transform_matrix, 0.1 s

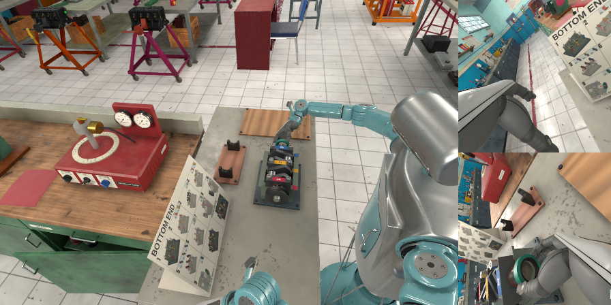R 506 -335 88, -16 99 0, 63 10 -77, 55, tips 15 9 124, 24 79 125, 6 79 125. L 500 456 203, 0 0 -100, -89 -45 0, 96, tips 15 12 123, 23 -101 126, 6 -106 125. Base. Camera 354 581 938, 30 -65 -70, -93 -36 -7
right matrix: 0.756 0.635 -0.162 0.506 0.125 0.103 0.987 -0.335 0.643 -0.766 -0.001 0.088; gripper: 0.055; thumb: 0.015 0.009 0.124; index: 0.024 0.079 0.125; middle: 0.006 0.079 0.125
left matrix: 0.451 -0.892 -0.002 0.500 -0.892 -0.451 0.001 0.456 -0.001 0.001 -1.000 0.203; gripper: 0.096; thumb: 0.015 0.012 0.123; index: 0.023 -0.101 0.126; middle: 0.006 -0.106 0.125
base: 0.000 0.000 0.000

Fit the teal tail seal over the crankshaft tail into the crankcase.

right matrix: 0.756 0.635 -0.162 0.506 0.125 0.103 0.987 -0.328 0.643 -0.766 -0.001 0.087; gripper: 0.041; thumb: 0.016 0.025 0.123; index: 0.023 0.071 0.125; middle: 0.006 0.070 0.123
left matrix: 0.451 -0.892 -0.002 0.500 -0.892 -0.451 0.001 0.456 -0.001 0.002 -1.000 0.203; thumb: 0.016 0.012 0.123; index: 0.024 -0.105 0.124; middle: 0.006 -0.107 0.125
